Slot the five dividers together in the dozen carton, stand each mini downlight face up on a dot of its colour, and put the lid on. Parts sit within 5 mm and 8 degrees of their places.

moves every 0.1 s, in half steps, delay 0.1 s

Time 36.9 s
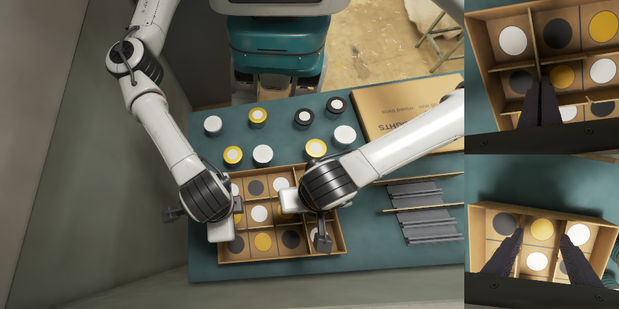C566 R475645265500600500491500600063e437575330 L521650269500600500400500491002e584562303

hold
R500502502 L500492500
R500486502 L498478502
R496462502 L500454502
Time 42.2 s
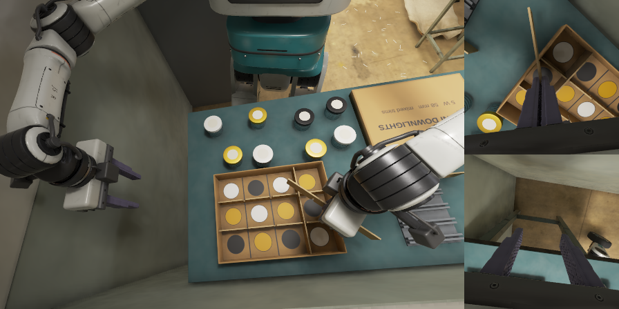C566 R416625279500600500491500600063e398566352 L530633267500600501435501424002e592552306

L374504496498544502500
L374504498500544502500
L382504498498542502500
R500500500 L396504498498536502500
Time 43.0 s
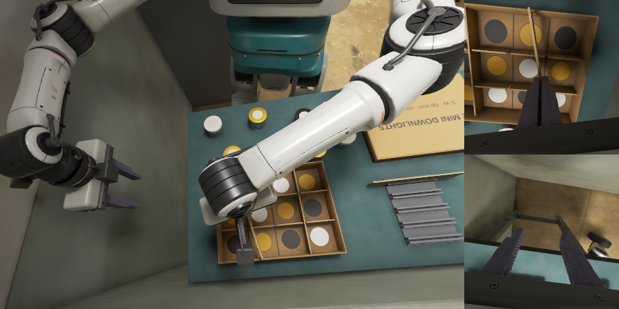C566 R416625279500600500491500600063e398566351 L484634266500600500405501470002e548560306

hold
hold
L500512500
L500524500500502500500
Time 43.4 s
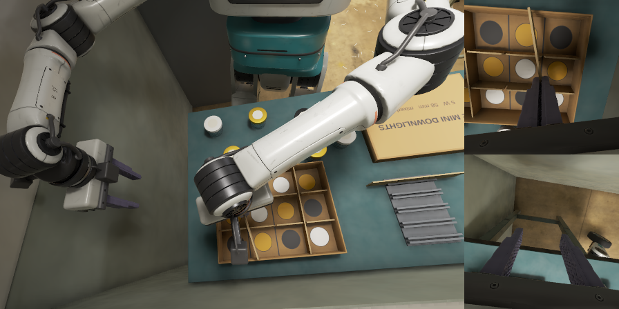C566 R416625279500600500491500600063e398566351 L484634266500600500405500470002e547560306

L500520500500508500500
L502510500500514500500
L502506500500520500500
L500508500500524500500
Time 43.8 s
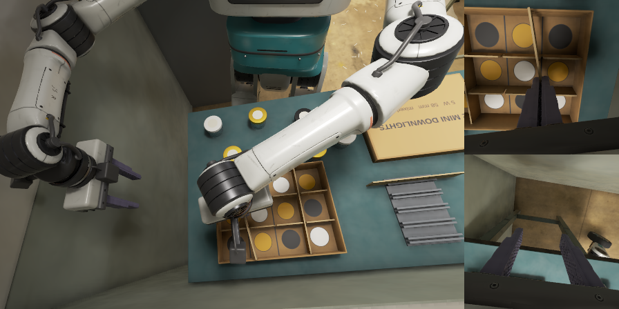C566 R416625279500600500491500600063e398566352 L484638266500600500403500476002e547562306

L500508500500520500500
L500506500500514500500
L500510500
L500518500500502500500
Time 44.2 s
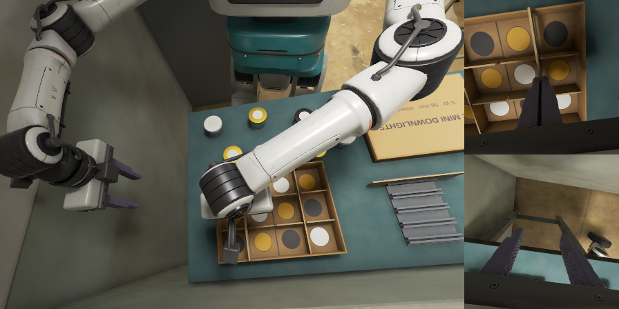C566 R416625279500600500491500600063e398566352 L484639266500600500400500490002e547563306

L500524500
L500526500
L500528500
L500530502
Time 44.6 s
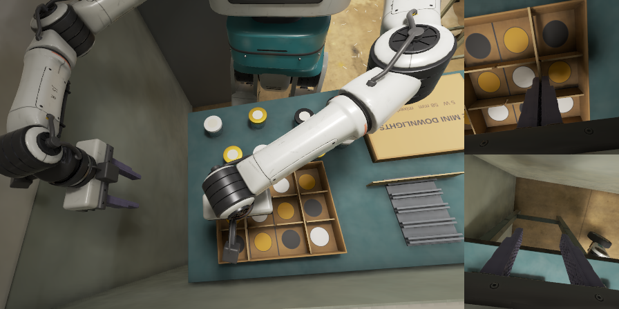C566 R416625279500600500491500600063e398566352 L484644266500600500400500491002e547565306

L500530500
L500532500
L500530500
L500520500
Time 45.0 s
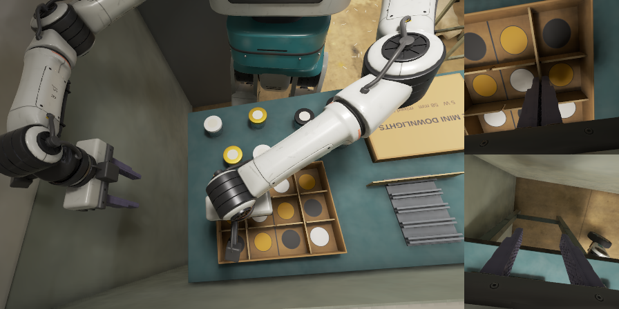C566 R416625279500600500491500600063e398566352 L484649266500600500400500491002e546568306

L500512500
hold
hold
L500502498
hold
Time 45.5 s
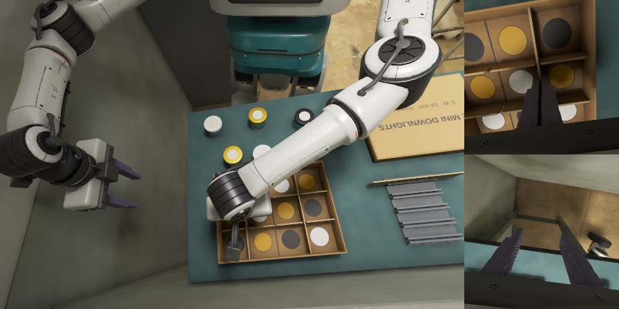C566 R416625279500600500491500600063e398566352 L484650266500600500400500491002e546569306

hold
hold
L500500500
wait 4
L500500500500500500518
hold
hold
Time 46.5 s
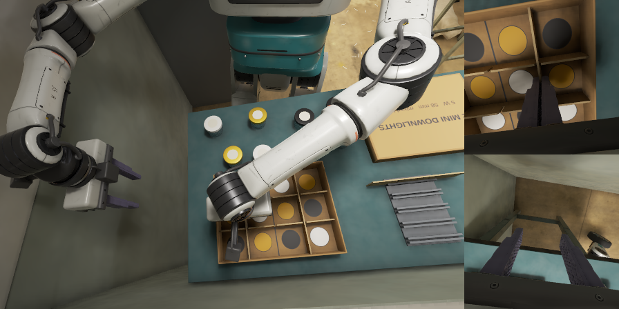C566 R416625279500600500491500600063e398566352 L484650266500600500400500491002e546569306

hold
hold
hold
L500494500
L500480502
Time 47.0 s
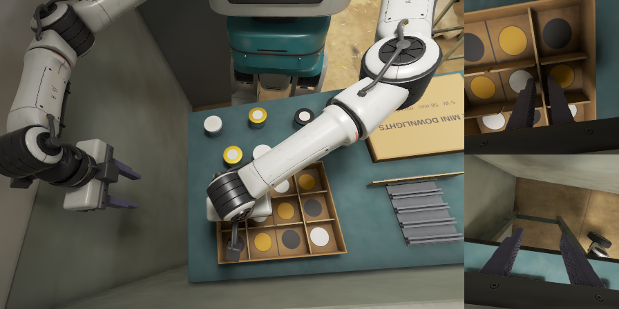C566 R416625279500600500491500600063e398566352 L484650266500600500400500491020e546569306

L504456502500498500500
L508430502500496500500
L538428505500484500500
L584450517502464500500
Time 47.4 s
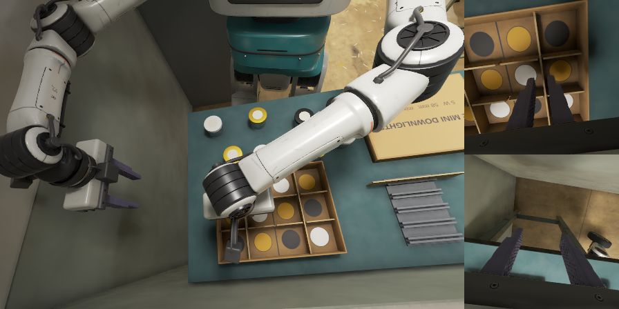C566 R416625279500600500491500600063e398566352 L485638267500600499401500488020e548563306

L618474522502450500500
L630490524502444500500
L630500526502442500500
L632502526502442500500e624482520
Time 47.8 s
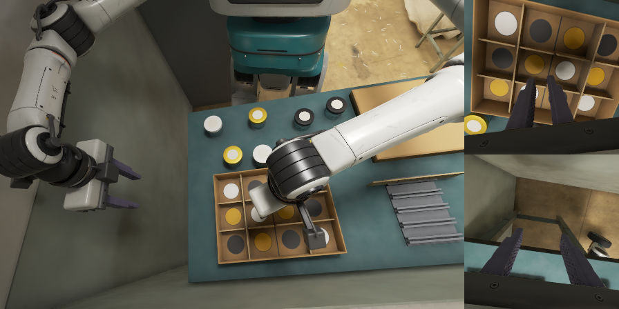C566 R416625279500600500491500600063e398566351 L510633271499600499412499453020e574555303

L632502526502442498500e621484532
L632502526502442498500e615492540
L632502526502442500500e613498550
L632502526502442500500
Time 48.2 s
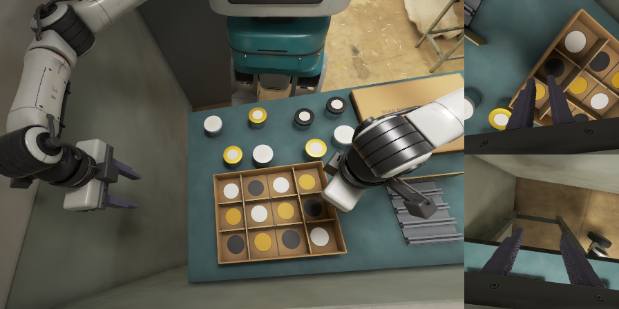C566 R416625279500600500491500600063e398566352 L539633277500600499440499420020e602552310

L632502524502442498500
L632502524502442498500
L624502524502446498500
L614502524502450498500
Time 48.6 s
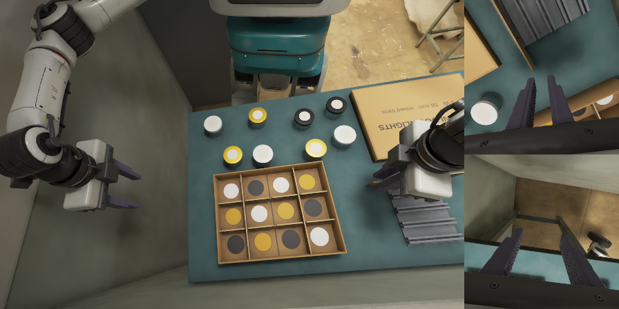C566 R416625279500600500491500600063e398566352 L567633282499600499480499402020e625555325

L594502518502458498500
L568500513500470498500
L540500507500484498500
hold
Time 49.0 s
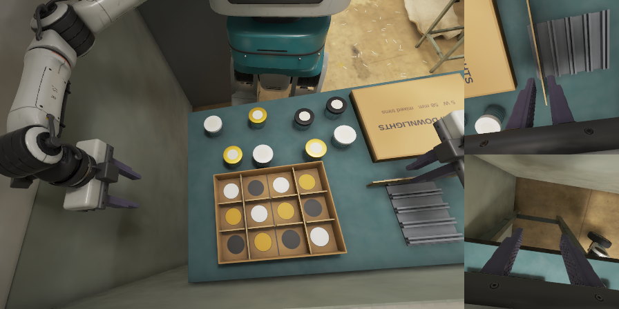C566 R416625279500600500491500600063e398566352 L586634286500600499507500400020e637560339

hold
L500500498500500500500
L500500500
hold
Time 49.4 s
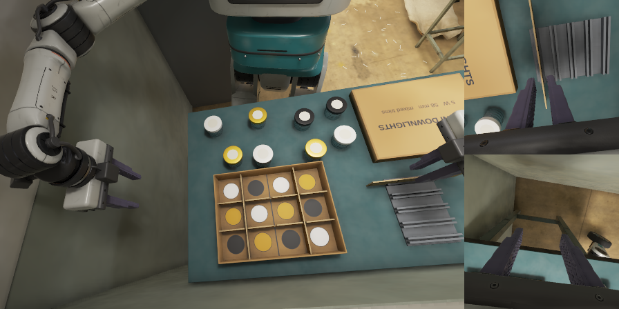C566 R416625279500600500491500600063e398566352 L587634286500600500508500400020e638560340

L508500502
L526502502
L536516501
L534536503
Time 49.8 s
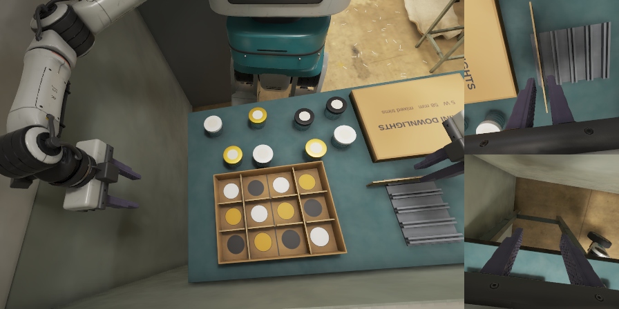C566 R416625279500600500491500600063e398566352 L590634286500600500508500400020e639561342

L522552502
L510558500e498502498
L502552500
L500538500
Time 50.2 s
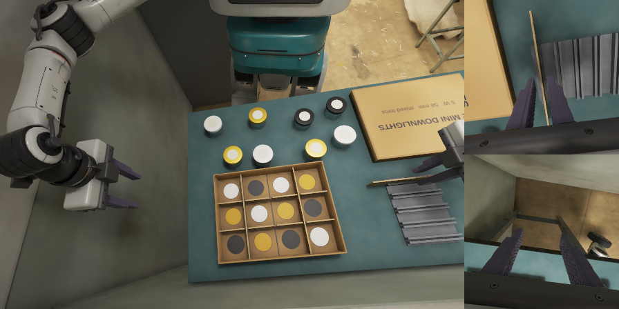C566 R416625279500600500491500600063e398566352 L594645286500600500508500400020e640563344

L500526502500500500480
hold
hold
hold
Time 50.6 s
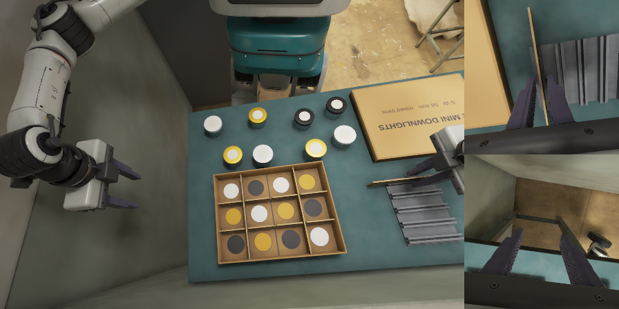C566 R416625279500600500491500600063e398566352 L594650287500600500508500400020e640564343

hold
hold
L500490500
L500472500
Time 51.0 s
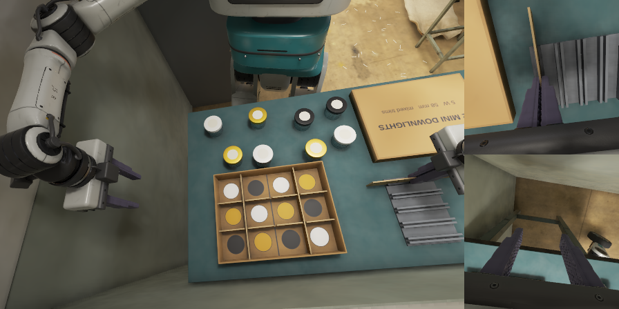C566 R416625279500600500491500600063e398566352 L594650287500600500508500400002e640564343

L498448500
L498426500
L478426496502508500500
L442446489502524500500
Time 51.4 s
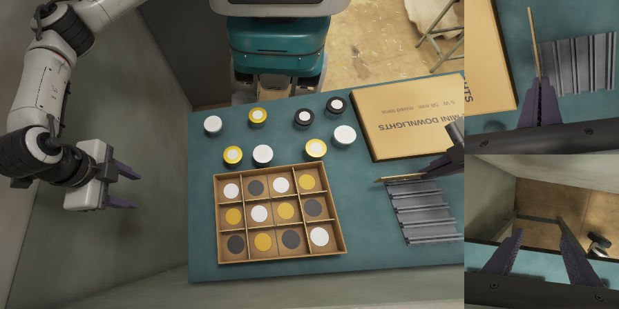C566 R416625279500600500491500600063e398566351 L593637286500600499508499400002e641563345

L410470480500538498500
L390490476500548500500e441466421
L380502476500552502500e429468419
L380506476500552500500e423476423
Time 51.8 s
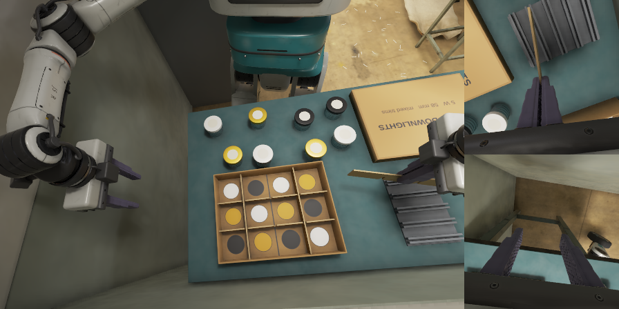C566 R416625279500600500491500600063e398566351 L573631282501600500477500403002e632556332

L378506476500550500500e415484427
L378504476500550502500e411488436
L378504476498552502500e405496442
L378504474498552502500e397500448
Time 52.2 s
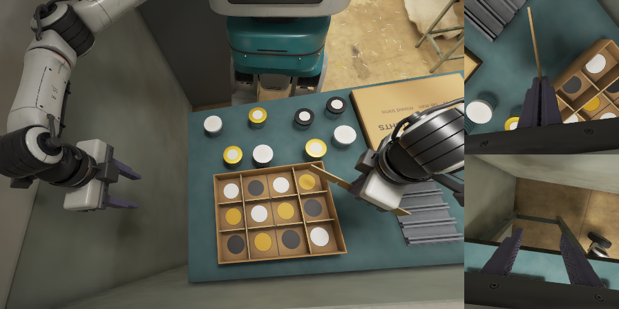C566 R416625279500600500491500600063e398566351 L546632277501600501442501419002e612552315

L378504474500552502500
L380504476500552502500
L386506478498548502500
L396504478498544502500
